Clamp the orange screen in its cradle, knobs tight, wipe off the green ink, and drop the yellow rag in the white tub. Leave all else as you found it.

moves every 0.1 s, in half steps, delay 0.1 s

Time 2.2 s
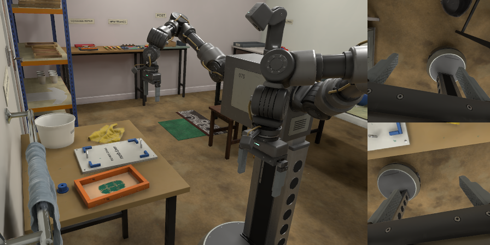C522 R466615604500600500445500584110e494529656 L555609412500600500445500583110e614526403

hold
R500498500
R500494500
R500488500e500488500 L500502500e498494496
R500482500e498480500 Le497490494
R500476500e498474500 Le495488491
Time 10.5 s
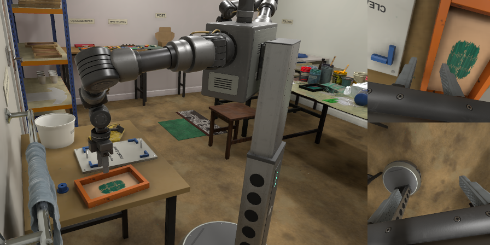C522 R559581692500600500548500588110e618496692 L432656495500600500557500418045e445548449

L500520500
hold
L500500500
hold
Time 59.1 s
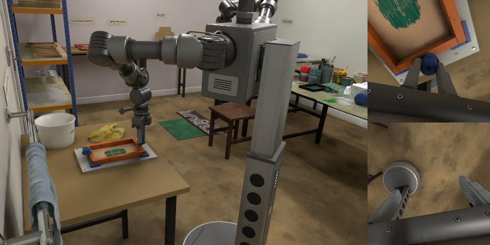C522 R559581692500600500548500588110e618496691 L459652555500600500521500598029e432544516

L500500500500454500500
L498500498500428500500
L500500500500406500500
L500500500500392500500
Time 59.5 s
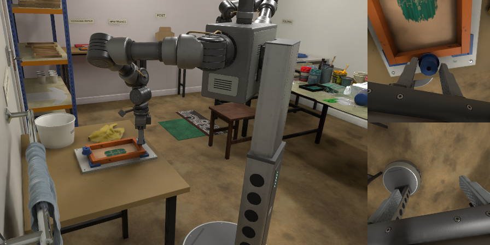C522 R559581692500600500548500588110e618496691 L459652555500600500482500598042e432545515

L500500500500384500500
L500500498500382500500e499512490
L500500500500384500500
L500500500500384500500
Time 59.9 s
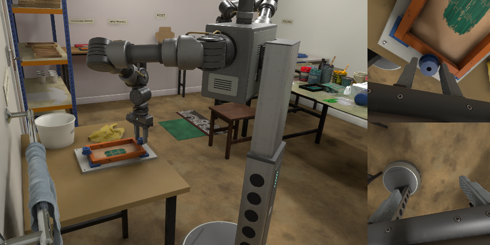C522 R559581692500600500548500588110e618496691 L459652555500600500416500555042e431549512

L500500500500382500500
L500500500498382500500e500510496
L500500500500384500500
L500500500500382500500
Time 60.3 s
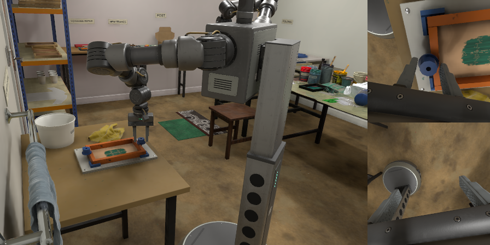C522 R559581692500600500548500588110e618496691 L459652555500600500403500475042e432551511

L500502498500382500500
L500500500500382500500e500508496
L500500500498384500500
L500500500498382500500
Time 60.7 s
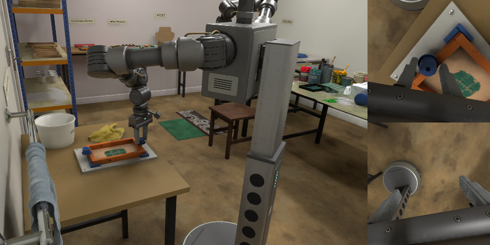C522 R559581692500600500548500588110e618496691 L459652555501600500453500412042e432554509

L500500500500382500500
L500500500500382502500
L500500500500382500500e502508498
L500500498498384500500
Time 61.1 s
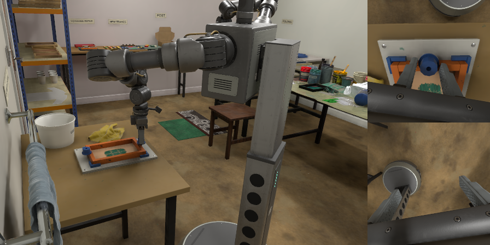C522 R559581692500600500548500588110e618496691 L459652555500600500534500406042e432557507

L500500500500382500500e500502498
L502500500500382500500e500494504
L500500500500382500500
L500498500500382500500e500502498
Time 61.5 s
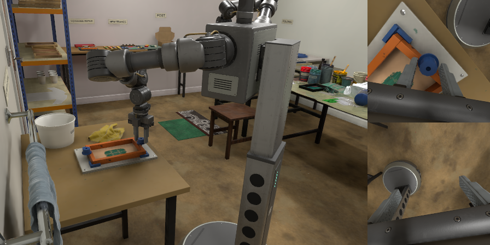C522 R559581692500600500548500588110e618496691 L459652555500600500592500462042e432557507

L500500498498384500500
L500500500500382500500e502506500
L500500500500382500500e500494504
L500500500500390500500
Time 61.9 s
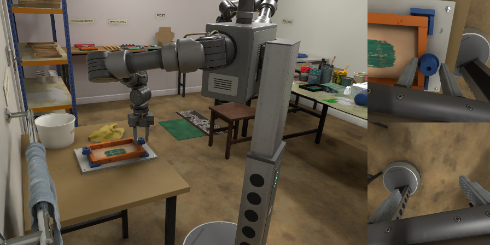C522 R559581692500600500548500588110e618496691 L459652555500600500590500543042e432558507

L500500500500430500500e500496502
L500500500500472500500
L500500500500494500500
L500500500
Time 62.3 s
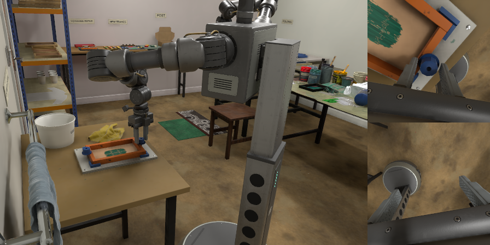C522 R559581692500600500548500588110e618496691 L459652555500600500565500576042e432557508

hold
L500498500500506500460
L500500500500514500460
L500500500500532500460
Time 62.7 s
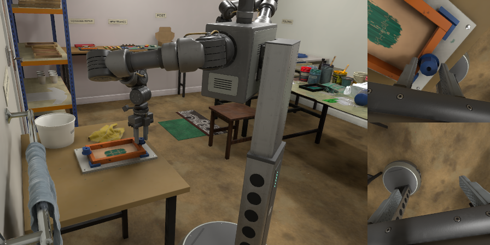C522 R559581692500600500548500588110e618496691 L459652555500600500567500574042e432557508

L500500500500558500462
L500500500500586500500
L500500500500608500500e497484508
L500500500500622500500
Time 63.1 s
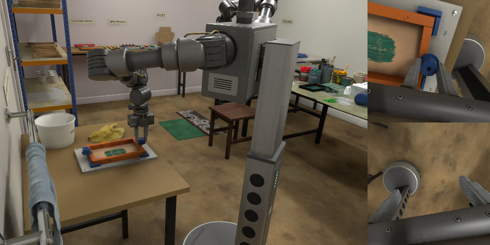C522 R559581692500600500548500588110e618496691 L459652555500600500593500536030e432557508

L500500500500626500500
L500500500500626500500e499486508
L500500500500626498500
L500500498500626498500
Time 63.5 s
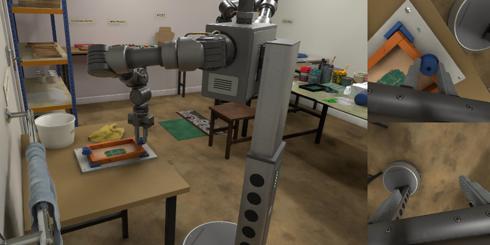C522 R559581692500600500548500588110e618496691 L459652555500600500587500450030e432554510

L500500498500628500500e499484508
L500500498500628500500
L500500498500628498500
L500500500500628498500e501482512
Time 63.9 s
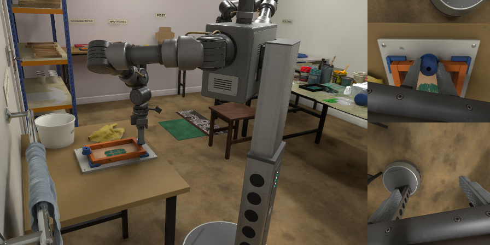C522 R559581692500600500548500588110e618496691 L459652555500600500515500401030e432551511

L500500498500626500500
L500500498500626500500
L500500498500624500500
L500500498500626500500
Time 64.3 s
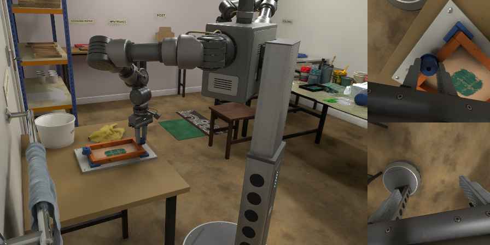C522 R559581692500600500548500588110e618496691 L459652555500600500433500426030e432547513

L500500498500628500500e502502502
L500500498500628500500
L500500498500628500500
L500500498500626500500e500500500
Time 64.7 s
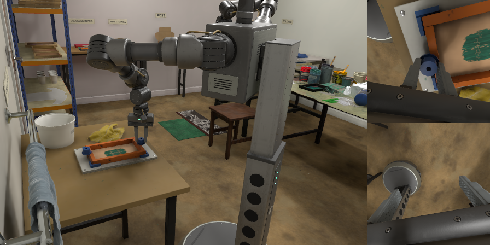C522 R559581692500600500548500588110e618496691 L459652555500600500400500507030e432547514

L500500498500628500500
L500500498500626500500
L500500498500626500500
L500500498500626500500
